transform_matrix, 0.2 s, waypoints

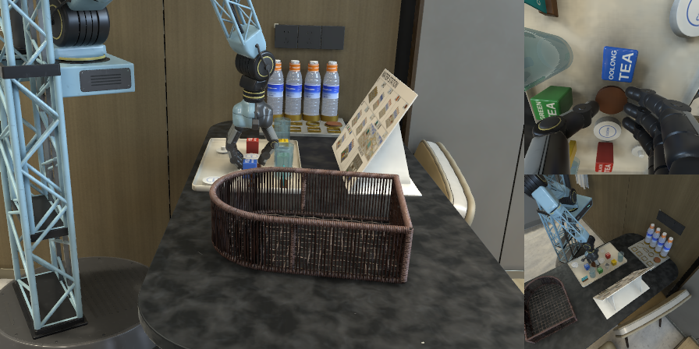R 440 -310 36, 4 12 -99, -87 49 2, 41, tips 0 -33 175, 30 31 178, 0 31 178, -30 31 178. Base. Camera -353 -1631 523, 50 80 -33, 85 -53 2
matrix: -0.489 -0.871 0.038 0.440 -0.864 0.490 0.117 -0.310 -0.120 0.024 -0.992 0.036; gripper: 0.041; thumb: 0.000 -0.033 0.175; index: 0.030 0.031 0.178; middle: 0.000 0.031 0.178; ring: -0.030 0.031 0.178
base: 0.000 0.000 0.000

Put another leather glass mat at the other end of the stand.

matrix: -0.490 -0.871 0.038 0.440 -0.864 0.491 0.115 -0.310 -0.119 0.023 -0.993 0.032; gripper: 0.035; thumb: 0.000 -0.028 0.175; index: 0.030 0.024 0.178; ring: -0.030 0.023 0.178
